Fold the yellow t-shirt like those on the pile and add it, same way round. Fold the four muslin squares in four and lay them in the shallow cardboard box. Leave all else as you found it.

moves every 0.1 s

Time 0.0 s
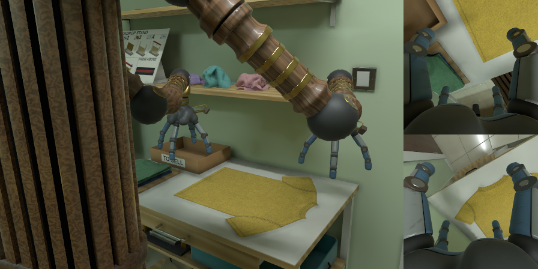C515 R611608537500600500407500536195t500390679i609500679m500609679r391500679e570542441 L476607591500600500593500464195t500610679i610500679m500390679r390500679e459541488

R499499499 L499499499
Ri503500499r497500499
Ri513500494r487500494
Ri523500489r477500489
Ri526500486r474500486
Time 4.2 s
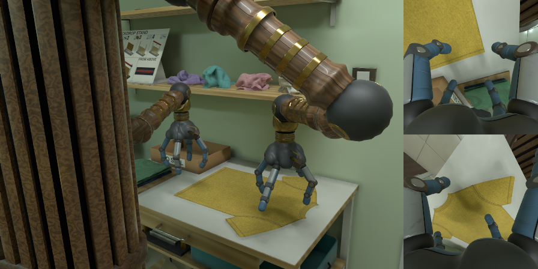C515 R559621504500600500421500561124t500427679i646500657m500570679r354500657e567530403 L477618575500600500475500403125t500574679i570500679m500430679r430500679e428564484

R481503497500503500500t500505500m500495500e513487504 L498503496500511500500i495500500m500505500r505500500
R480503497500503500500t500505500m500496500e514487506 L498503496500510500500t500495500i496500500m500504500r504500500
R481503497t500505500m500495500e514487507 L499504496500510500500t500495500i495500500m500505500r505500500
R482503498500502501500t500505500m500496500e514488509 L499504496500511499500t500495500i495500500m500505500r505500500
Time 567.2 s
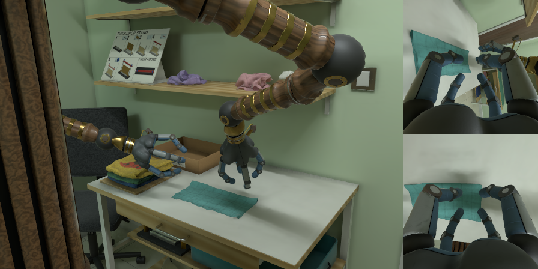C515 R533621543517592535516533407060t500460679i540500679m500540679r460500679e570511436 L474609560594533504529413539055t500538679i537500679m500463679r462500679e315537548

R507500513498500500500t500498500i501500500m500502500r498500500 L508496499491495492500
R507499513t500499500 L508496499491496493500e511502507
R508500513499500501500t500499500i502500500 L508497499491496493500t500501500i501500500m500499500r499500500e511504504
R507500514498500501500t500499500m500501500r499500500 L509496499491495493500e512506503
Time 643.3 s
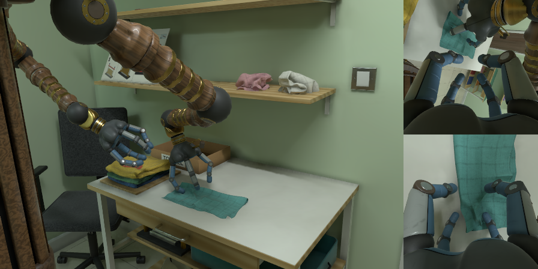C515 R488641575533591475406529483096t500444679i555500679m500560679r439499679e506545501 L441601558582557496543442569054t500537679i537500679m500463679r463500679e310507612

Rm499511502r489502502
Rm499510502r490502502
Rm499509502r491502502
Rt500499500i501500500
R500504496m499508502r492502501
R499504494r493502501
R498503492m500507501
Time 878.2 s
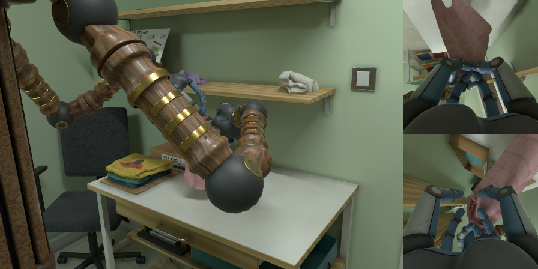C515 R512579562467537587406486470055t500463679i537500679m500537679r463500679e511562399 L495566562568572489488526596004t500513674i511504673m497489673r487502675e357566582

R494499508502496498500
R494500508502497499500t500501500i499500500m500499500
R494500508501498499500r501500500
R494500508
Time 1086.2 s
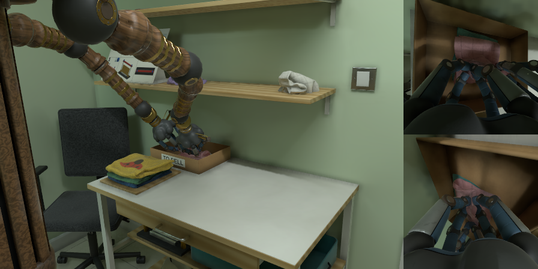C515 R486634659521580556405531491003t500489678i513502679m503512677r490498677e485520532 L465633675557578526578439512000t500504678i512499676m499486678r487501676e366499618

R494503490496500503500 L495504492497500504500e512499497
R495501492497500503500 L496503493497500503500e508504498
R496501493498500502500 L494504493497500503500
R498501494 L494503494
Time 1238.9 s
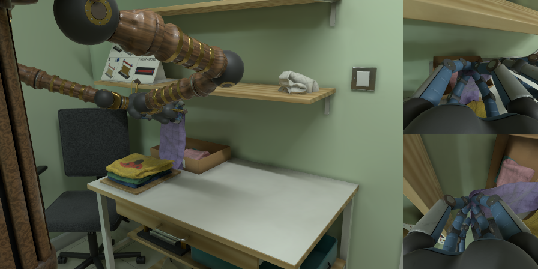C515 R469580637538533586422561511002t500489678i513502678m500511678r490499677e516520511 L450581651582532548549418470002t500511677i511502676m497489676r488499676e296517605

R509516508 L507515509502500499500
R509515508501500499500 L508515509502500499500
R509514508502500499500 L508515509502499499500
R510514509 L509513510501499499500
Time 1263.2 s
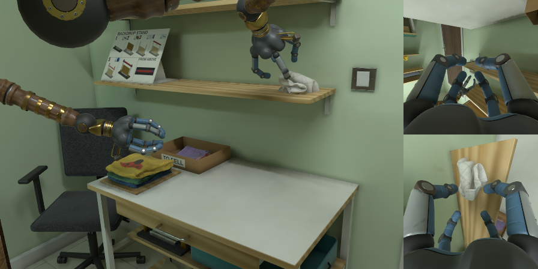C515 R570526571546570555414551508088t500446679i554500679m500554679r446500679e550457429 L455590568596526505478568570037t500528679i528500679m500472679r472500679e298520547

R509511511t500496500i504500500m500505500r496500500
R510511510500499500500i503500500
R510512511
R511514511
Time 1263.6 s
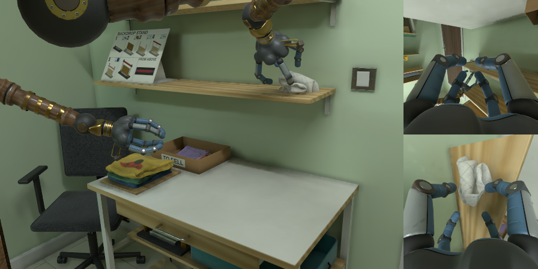C515 R574532577546570555414551506095t500443679i557500679m500557679r443500679e549462434 L455590568596526505478568570037t500528679i528500679m500472679r472500679e298519547

R511515510
R509513508
R507510505
R505506503
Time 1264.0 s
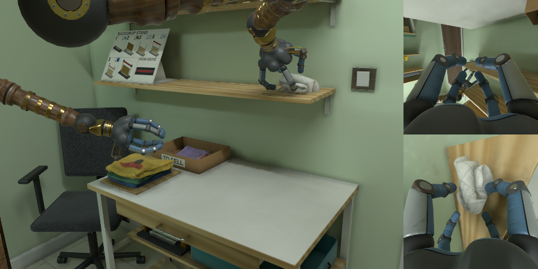C515 R578538581546570555414551506095t500443679i557500679m500558679r443500679e548468438 L455590568596526505478568570037t500528679i528500679m500472679r472500679e298519547

R502503501
hold
hold
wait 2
R500500498501501500500t500502499i497500499m500497499r503500499
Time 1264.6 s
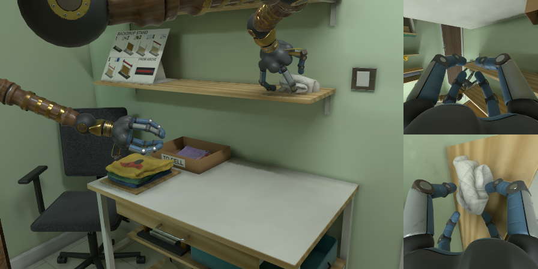C515 R578539582546569556414551507095t500443679i557500679m500557679r443500679e547469439 L455590568596526505478568570037t500528679i528500679m500472679r472500679e298519547

Rt500506499i491500498m500490498r510500498
R499501497t500505500i495500500m500495500r504500500
R499501497t500503500i496500500m500496500r504500500
Rt500510497i485500496m500486496r514500496
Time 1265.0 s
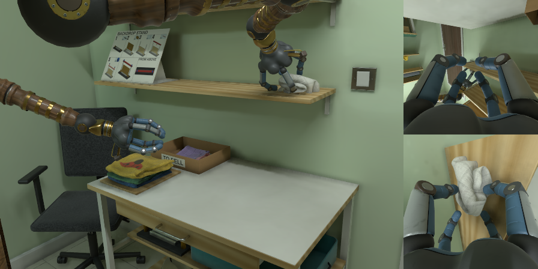C515 R578540581546569556414551508082t500449678i550500678m500550678r450500678e547469439 L455590568596526505478568570037t500528679i528500679m500472679r472500679e298519547

R500501498t500503500i497500500m500496500r504500500
Rt500502501i499500501m500498501r501500501
R499501498t500500502i500500502m500500502r499500502
R499501498t500503501i498500501m500498501
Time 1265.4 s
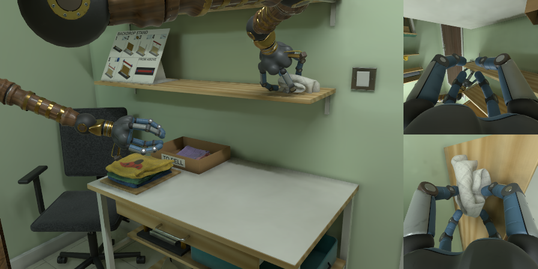C515 R578540581546569556414551508072t500453679i545500678m500545678r455500678e548470439 L455590568596526505478568570037t500528679i528500679m500472679r472500679e298519547

Rt500504501i497500501m500496501r504500501
R500501497t500505500i496500500r504500500
Rt500506498i492500498m500492498r508500498
R499501498t500516494i478500492m500478491r521500492
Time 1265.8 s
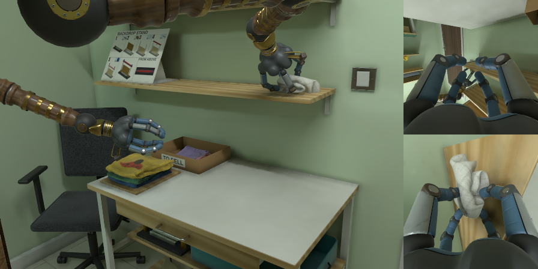C515 R578541581546569556414551508058t500460678i538500678m500538678r462500677e548470439 L455590568596526505478568570037t500528679i528500679m500472679r472500679e298519547

R499501498t500522490i468500485m500467484r531500485
R499501498t500520491i472500486m500472485r528500486e498502504
R500501498t500513495i482500492m500483492r518500492e497499504
R500501498i491500497m500491497r509501497e498503504
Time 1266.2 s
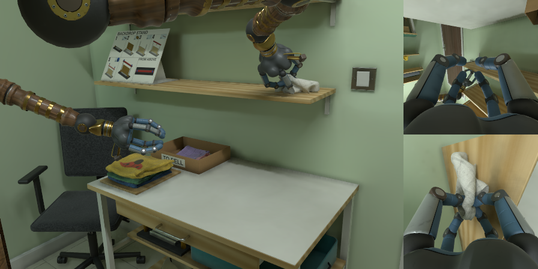C515 R578542581546569556414551508013t500480670i514499668m501514667r487498667e547469439 L455590568596526505478568570037t500528679i528500679m500472679r472500679e298520547

R500501497t500506499i491501497m499491498r508502498e499505503
Rt500507498i489501495m499489496r509502496
R500501497t500508497i488501494m499488494r511502495
R500501498t500510496i486501492m499486493r513502494
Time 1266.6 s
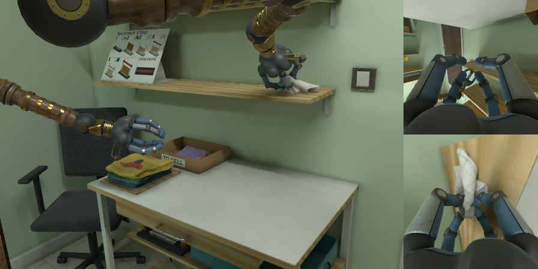C515 R577543580546569556414551508013t500481672i514499670m501514670r487498669e548470439 L455590568596526505478568570037t500528679i528500679m500472679r472500679e298519547

R500501498m499485492r513502493
R499501498t500511495i485501491m499484492r514502492
R499501497t500512494i483501490m499483491r515502491
Rm499483490
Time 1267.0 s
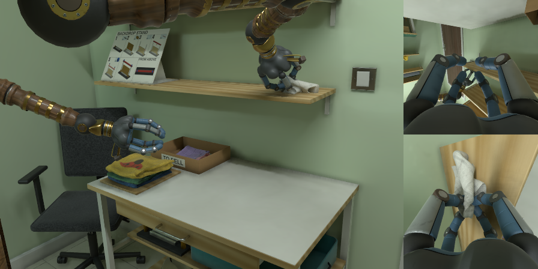C515 R577543580546569556414551508012t500482674i514499672m501513671r487498671e548470439 L455590568596526505478568570037t500528679i528500679m500472679r472500679e298519547

Rt500513493i482501489m499482489r516502490
Ri482501488m499481489r517502490
Rt500514492
Ri481501488r517502489
Rm499480488r518502489
hold
Rt500515492i480501487
Rr518502488
Rt500515491m499479487
Rt500516491i479501486r519502488
hold
Rr519502487
Rt500516490m499478486r520502487
Ri478501485
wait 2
R499492497 L500499498500500499500
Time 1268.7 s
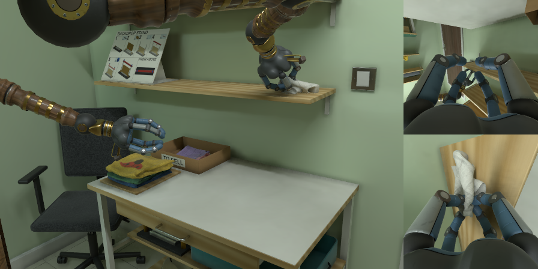C515 R577543580546569556414551508012t500482675i513499674m501514673r488499673e548470439 L455590568597526505478568570037t500528679i528500679m500472679r472500679e298519547

R498483496 L500499497500500498500
R496475494 L500499497500499497500
R494470492 L500499497501499497500
R493470490500500501500e499482496 L500499497501500497500
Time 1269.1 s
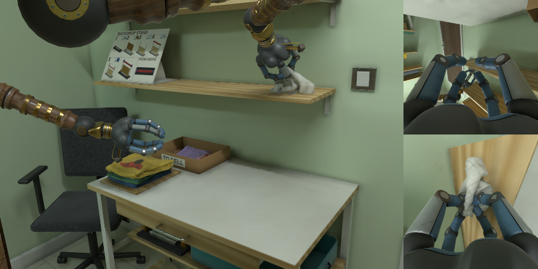C515 R575532578546569556414551508012t500482675i513499674m501514673r488499673e548465436 L455590568597522506481569570037t500528679i528500679m500472679r472500679e297523545

R492473489 L500499496500500496500
R491479488500499500500 L501500497500499496500
R489485487500498500500 L501500498500499496500
R486487485501497499500 L501499498500500496500
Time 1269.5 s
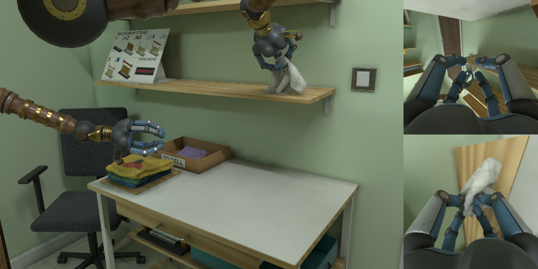C515 R570524573545569557414551506012t500482675i513499674m501514673r488499673e549458431 L455590567599516506485570570037t500528679i528500679m500472679r472500679e297526544

R481489484501496499500 L501500498500500496500
R477490483501496499500e503490486 L501500498501499496500
R475490483502496499500e502490487 L500500498501499496500
R472491483502496499500e502492487 L500500498500499497500
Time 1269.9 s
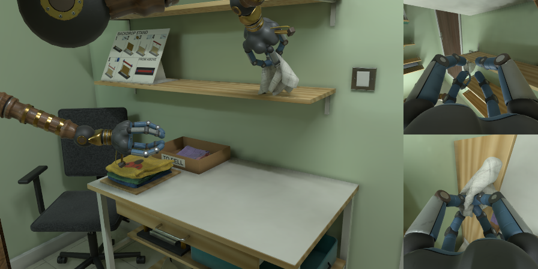C515 R560519566543566561415553502012t500482675i513499674m501514673r488499673e551452423 L455590567599510507488570570037t500528679i528500679m500472679r472500679e297530542

R471494483501496499500e502495489 L501500497500500497500
R471495485501496500500e502496491 L501499498500500496500
R473497487501496500500e502498493 L501500498500499496500
R474499489502496499500e501500496 L502500498500499496500
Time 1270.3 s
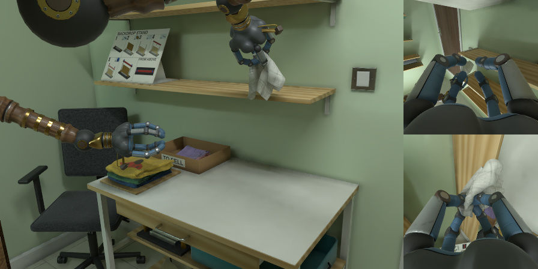C515 R547518560540564565416554498012t500482675i513499674m501514673r488499673e552449417 L456590566600504508492571570037t500528679i528500679m500472679r472500679e298533540

R475501491502496499500 L501499497501500496500
R474502494501496500500 L501499497501500496500
R472504496501496500500 L502499498500499496500
R471506497502496499500 L502500498500499496500
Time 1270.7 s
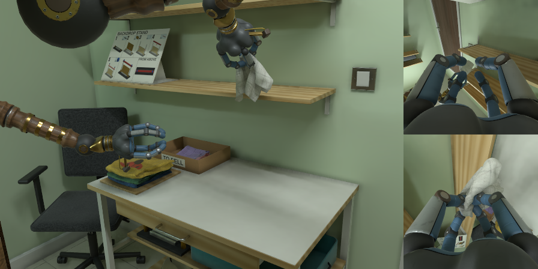C515 R535519558537562569417555495012t500482675i513499674m501514673r488499673e553450417 L457590566600498508496571571037t500528679i528500679m500472679r472500679e299537539

R471506498502496499500 L501500498501499496500
R471507499501496499500 L502500497501500496500
R470508500501496499500e498507513 L502499496500500496500
R471509501502496500500e498508513 L502499497500499496500
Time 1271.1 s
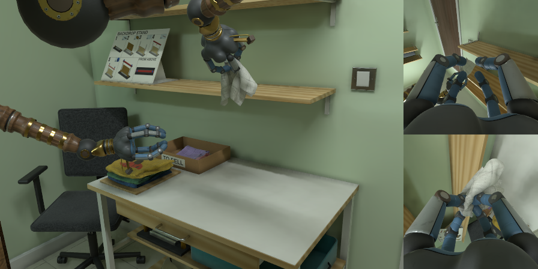C515 R522523558533560573418556491012t500482675i513499674m501514673r488499673e552453421 L458590565599492509499570571037t500528679i528500679m500472679r472500679e301541537

R472509502502496500500 L502500498500499496500
R472509502501496499500 L502500497500500496500
R474509503501496499500 L502499496501499496500
R477509503501496500500 L502499497501499497500
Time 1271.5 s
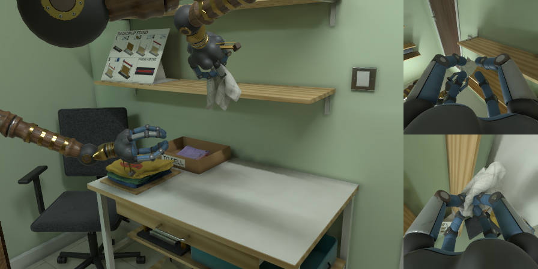C515 R510527560529558576419557487012t500482675i513499674m501514673r488499673e551457426 L458590564598486510503570572037t500528679i528500679m500472679r472500679e302545535

R480508502501497500500 L502499497500499497500
R486506501501498500500 L502499497500499498500
R490505500501498500500 L501500498500499499500
R495502499
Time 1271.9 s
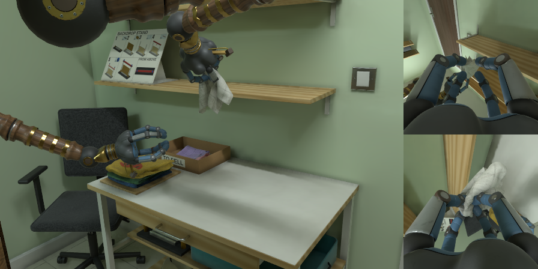C515 R504530561527558577420558485011t500482675i513499674m501514673r488499673e550461430 L459590564598483511504570572037t500528679i528500679m500472679r472500679e303548533

hold
hold
hold
hold
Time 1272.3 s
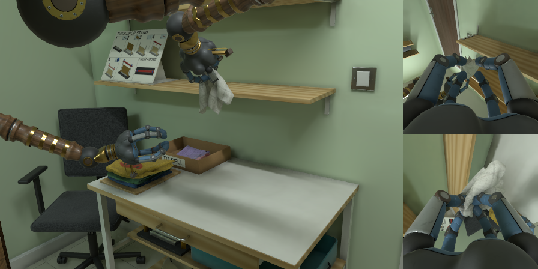C515 R504530561527557577420558485011t500482675i513499674m501514673r488499673e550461430 L459590564598483511504570572037t500528679i528500679m500472679r472500679e303548533

L501499498
hold
R501499499
hold
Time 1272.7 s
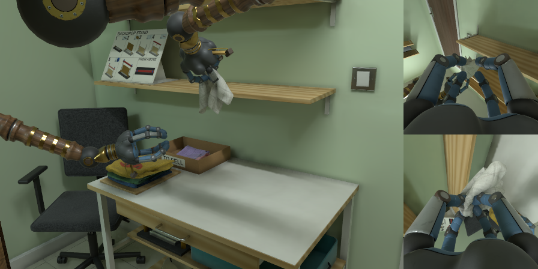C515 R504530561527557577420558485011t500482675i513499674m501514673r488499673e550461430 L459590564598483511504570572037t500528679i528500679m500472679r472500679e303548533

R500499498
hold
hold
hold
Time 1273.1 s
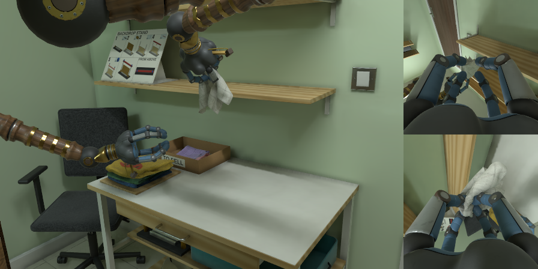C515 R504530561527557577420558485011t500482675i513499674m501514673r488499673e550461430 L459590564598483511504570572037t500528679i528500679m500472679r472500679e303548533

hold
hold
hold
hold
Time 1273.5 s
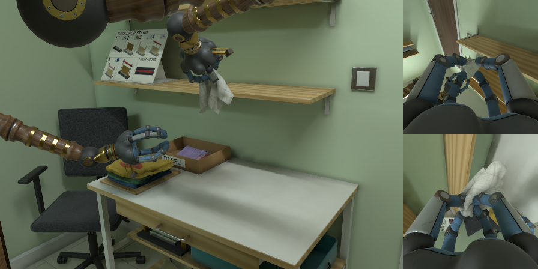C515 R504530561527557577420558485011t500482675i513499674m501514673r488499673e550461430 L459590564598483511504570572037t500528679i528500679m500472679r472500679e303548533

hold
hold
hold
hold
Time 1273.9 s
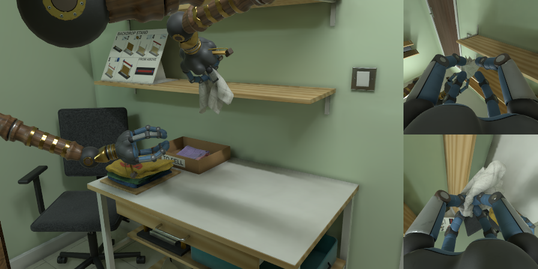C515 R504530561527557577420558485011t500482675i513499674m501514673r488499673e550461430 L459590564598483511504570572037t500528679i528500679m500472679r472500679e303548533

hold
hold
L506499497501500497500
L514499496501500495500t500501500i502500500m500499500r498500500
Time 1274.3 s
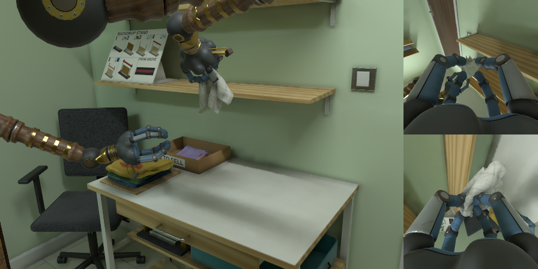C515 R504530561527557577420558485011t500482675i513499674m501514673r488499673e550461430 L461590564597480511506569572037t500528679i528500679m500472679r472500679e305549533

L521499496501500493500
L526499496501500491500t500502500m500498500r498500500e535520500
L529499496501499490500i501500500e539521499
L529498496501499490500t500502500i502500500m500498500r498500500e540522496
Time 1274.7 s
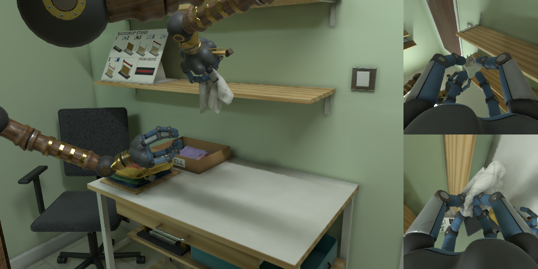C515 R504530561527558577420558485011t500482675i513499674m501514673r488499673e550461430 L473589563594467511515566573040t500530679i530500679m500470679r470500679e318557533

L528497496501500489500t500502500e541521494
L527497497501499489500t500502500i502500500m500498500r498500500e543519494
L527497497501499490500
L528496497500499491500t500501500i502500500m500498500r498500500
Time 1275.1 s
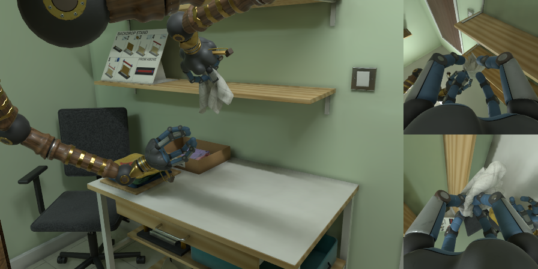C515 R504530561527557577420558485011t500482675i513499674m501514673r488499673e550461430 L485587563587452510526561575044t500532679i532500679m500468679r468500679e336565531

L527495497500499491500t500501500
L527493497501499491500t500502500i502500500m500498500r498500500
L527491498501499491500
L526491499500499491500
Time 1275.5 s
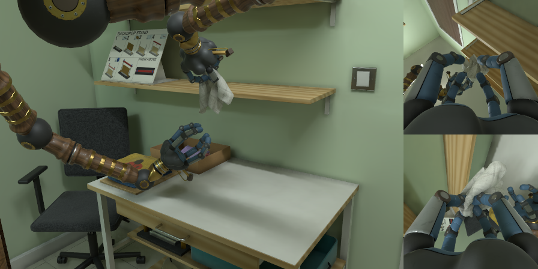C515 R504530561527558577420558485011t500482675i513499674m501514673r488499673e550461430 L497584562579440509534556576048t500534679i534500679m500466679r466500679e355569528

L523491499500499492500
L520491499500499493500
L515493499500499495500
L510495499500500497500
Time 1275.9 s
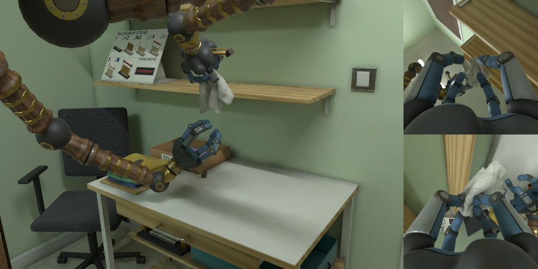C515 R504530561527557577420558485011t500482675i513499674m501514673r488499673e550461430 L505581562573432509539552576048t500534679i534500679m500466679r466500679e372569526

L504496499500500498500
hold
hold
hold
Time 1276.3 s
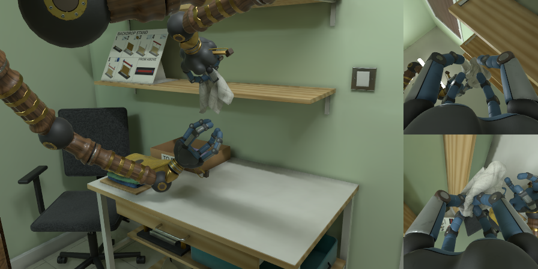C515 R504530561527557577420558485011t500482675i513499674m501514673r488499673e550461430 L506581562572431509539551576048t500534679i534500679m500466679r466500679e375569526

hold
hold
hold
L498499500
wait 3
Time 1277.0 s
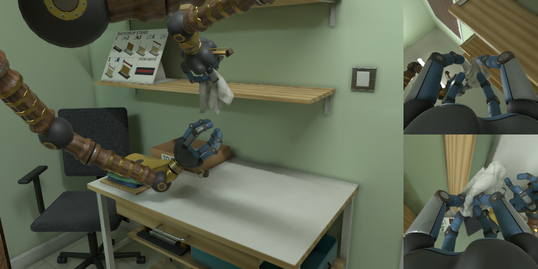C515 R504530561527557577420558485011t500482675i513499674m501514673r488499673e550461430 L506581563572432509539551576048t500534679i534500679m500466679r466500679e374569526

L501494499e504496504
L503490499t500498500i498500500m500502500r502500500
L504486499t500497499i494500498m500506498r506500498
L504482499t500498500i497500500m500503500r503500500
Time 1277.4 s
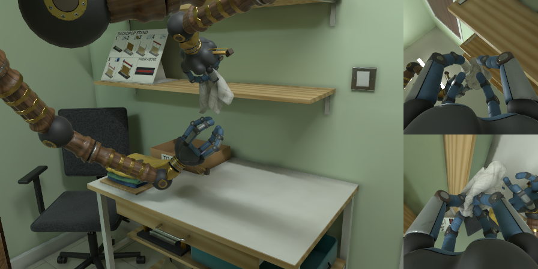C515 R504530561527557577420558485011t500482675i513499674m501514673r488499673e550461430 L507577563572432509539551576045t500533679i532500679m500468679r468500679e373568528

L504480499500499500500t500498499i496500498m500504498r504500498
L502480499t500494497i491500496m500509496r508500496
L501481499t500499500i500499500m499500500r499500500
L500481499t500498499i496500499m500504499r504500499e496494508
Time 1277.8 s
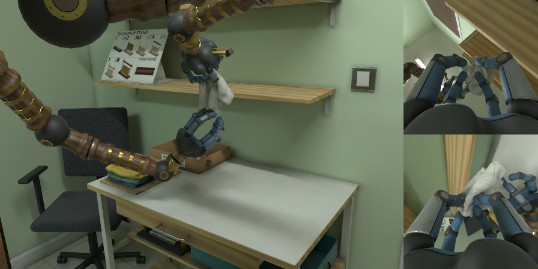C515 R504530561527557577420558485011t500482675i513499674m501514673r488499673e550461430 L509569563572432510538552577034t500528677i525500676m500475676r474500676e370567529

L500482499t500502502i503500503m500497503r497500503
L499485499t500500501i499500500m500501500r500500501
L499488499t500494498i491500496m500509496r508500496
L499491499t500500501i499500500m500501500r501500500
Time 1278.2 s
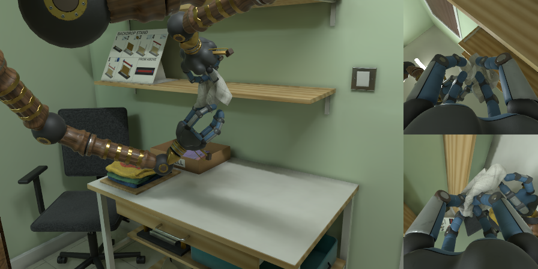C515 R504530561527557577420558485011t500482675i513499674m501514673r488499673e550461430 L509563563572432510538552577032t500528678i524500677m500476677r474500677e367566532

Lt500501501i504500502m500496502r497500502
L499498499
hold
hold
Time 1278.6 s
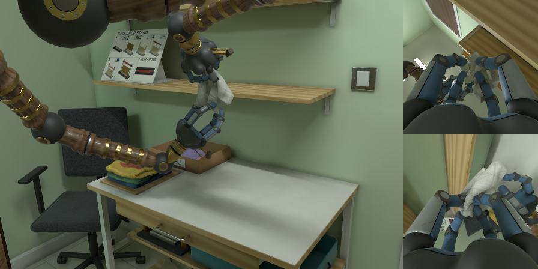C515 R504530561527557577420558485011t500482675i513499674m501514673r488499673e550461430 L509561563572432510538552577036t500529679i528500679m500472679r472500679e366566532

hold
hold
hold
hold
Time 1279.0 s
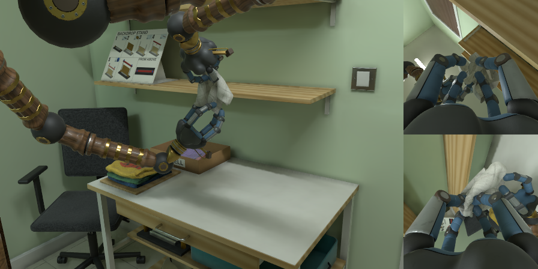C515 R504530561527557577420558485011t500482675i513499674m501514673r488499673e550461430 L509561563572432510538552577037t500529679i528500679m500472679r472500679e366566532

hold
hold
hold
hold
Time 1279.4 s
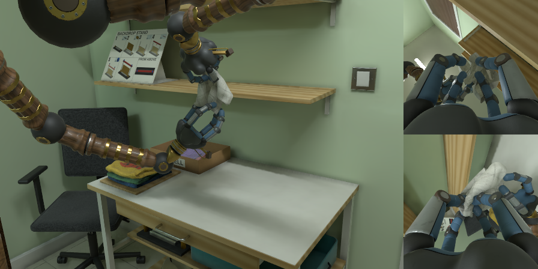C515 R504530561527557577420558485011t500482675i513499674m501514673r488499673e550461430 L509562563572432510538552577037t500529679i528500679m500472679r472500679e366566532

hold
hold
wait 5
Lr501500500
Lt500499499i498500499m500502499r502500499
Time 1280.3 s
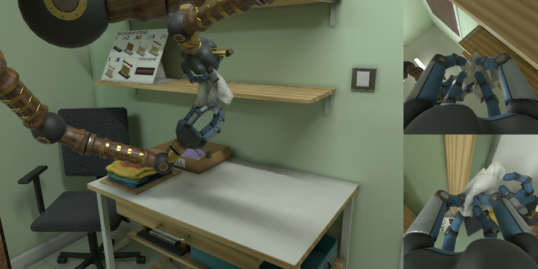C515 R504530561527557577420558485011t500482675i513499674m501514673r488499673e550461430 L509562563572432510538552577037t500529679i528500679m500472679r472500679e366566532

L499499499500501500500t500494497i491500496m500509496r509500496
Lt500496500i496500500m500505500r505500500
L499498499
Lt500499502i500500502
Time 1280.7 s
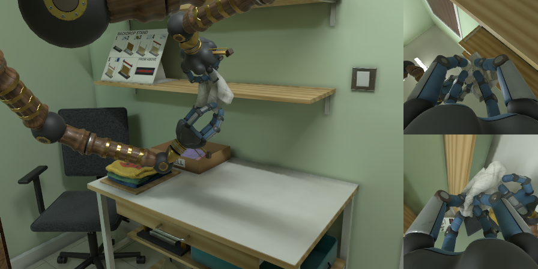C515 R504530561527557577420558485011t500482675i513499674m501514673r488499673e550461430 L509561563572432509539552576028t500524678i524500678m500477678r477500679e366565532

Lt500497498i494500497m500506497r506500497
Lt500490495i484500492m500516492r516500492
Lt500497501i498500501m500502501r502500501
Lt500500501i500500501m500500501r501500500
